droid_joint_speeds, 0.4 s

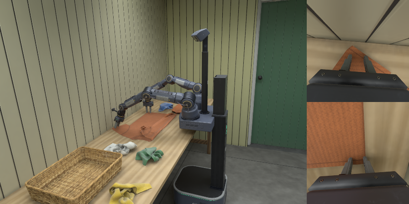R joints 10 74 4 45 -27 61 -86, 655 -267 815, 0 0 -100, 100 -1 0, 33. L joints 6 78 1 40 -28 36 9, 761 229 823, 43 0 -90, 0 -100 0, 36. Torso joints 571. Base. Camera -396 1872 1612, 40 -87 -28, -91 -40 -5

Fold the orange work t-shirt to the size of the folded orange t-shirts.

[0.00, 0.02, 0.00, -0.02, 0.00, 0.00, 0.00, 0.71, 0.00, 0.02, 0.01, -0.04, 0.00, 0.01, -0.01, 0.67, 0.000, 0.000, 0.000, 0.000]
